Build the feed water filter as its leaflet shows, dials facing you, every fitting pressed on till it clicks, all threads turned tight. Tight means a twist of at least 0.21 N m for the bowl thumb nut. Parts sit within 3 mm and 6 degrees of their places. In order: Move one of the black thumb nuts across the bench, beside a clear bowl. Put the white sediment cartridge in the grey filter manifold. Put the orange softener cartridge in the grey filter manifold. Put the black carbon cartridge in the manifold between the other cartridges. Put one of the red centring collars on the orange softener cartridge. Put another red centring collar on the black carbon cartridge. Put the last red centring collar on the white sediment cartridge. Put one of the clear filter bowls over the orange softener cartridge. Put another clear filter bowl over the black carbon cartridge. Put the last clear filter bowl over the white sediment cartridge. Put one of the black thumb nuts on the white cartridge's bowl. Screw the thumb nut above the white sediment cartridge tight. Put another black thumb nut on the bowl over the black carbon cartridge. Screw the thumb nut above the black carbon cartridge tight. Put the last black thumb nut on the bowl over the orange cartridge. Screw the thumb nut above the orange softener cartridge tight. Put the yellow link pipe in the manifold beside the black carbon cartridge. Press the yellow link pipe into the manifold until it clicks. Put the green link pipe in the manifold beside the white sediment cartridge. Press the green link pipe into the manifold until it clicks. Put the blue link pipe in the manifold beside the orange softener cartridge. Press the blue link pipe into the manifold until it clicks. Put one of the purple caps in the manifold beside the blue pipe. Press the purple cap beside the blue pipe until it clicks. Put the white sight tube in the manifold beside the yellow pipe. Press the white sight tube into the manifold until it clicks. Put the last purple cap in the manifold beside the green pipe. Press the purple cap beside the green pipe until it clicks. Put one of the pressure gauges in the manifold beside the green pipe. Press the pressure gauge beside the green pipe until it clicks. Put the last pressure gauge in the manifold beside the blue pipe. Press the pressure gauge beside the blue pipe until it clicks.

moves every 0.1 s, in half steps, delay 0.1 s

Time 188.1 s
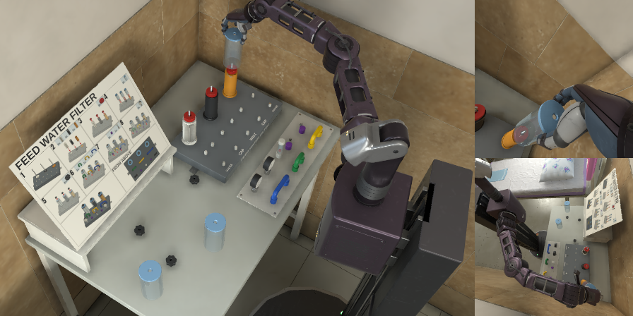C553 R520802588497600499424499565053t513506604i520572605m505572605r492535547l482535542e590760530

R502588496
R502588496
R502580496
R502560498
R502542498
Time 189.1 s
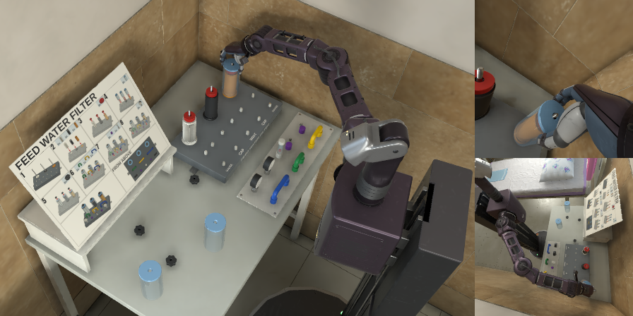C553 R520831588497600499424499565053t513506604i520572605m505572605r492535547l482535542e587770530

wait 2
Rt501513500i499493500m500495500r500501500
Rt500504500i500498500m500498500
Rt500499500i500501500m500501500r500499500
Rt500497500i500503500m500503500r500499500
Rt500495500i500505500m500505500
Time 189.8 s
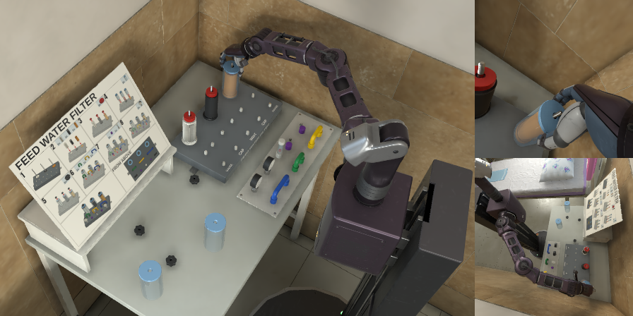C553 R520833587497600499424499565056t513505604i520573605m505574605r492535547l482535542e586771529

Rt500489500i500511500m500510500r500500502l501498502
Rt500492500i500508500m500508500r500499505l500498505
Rm500504500r500499504l500499503
Rl500499505
Rr500500504
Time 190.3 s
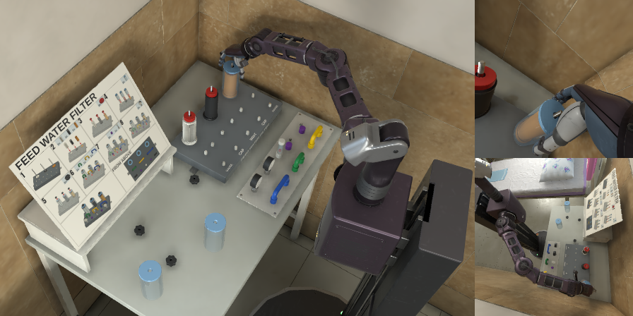C553 R520833588498600499424499565075t512496605i520583606m505583605r492534551l482533546e586771529

R500492496
R500470496
R501448488500498500500r500500502l500500501
R509442455500490500500
R514452417500480500500t500501500e577472505
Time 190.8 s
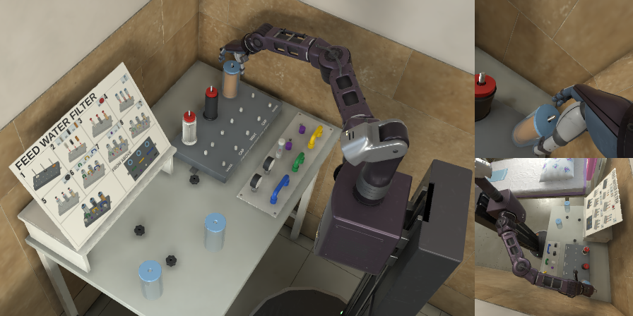C553 R520827586498600499424499564075t512495605i520583606m505582605r492534555l482532550e588769530

R516468393500474500500
R516484383500472500500
R516496381500470500500
R513500379498470500500
R513502379498470498500
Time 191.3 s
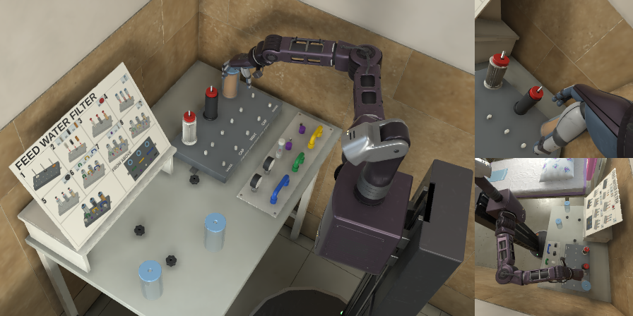C553 R524821557497600500410498543074t513496605i520583606m505582605r492534556l482532550e610767530

R511504379500470498500
R508506381500470498500
R506506379498468500500
R504508379498468500500
R502508380498468498500
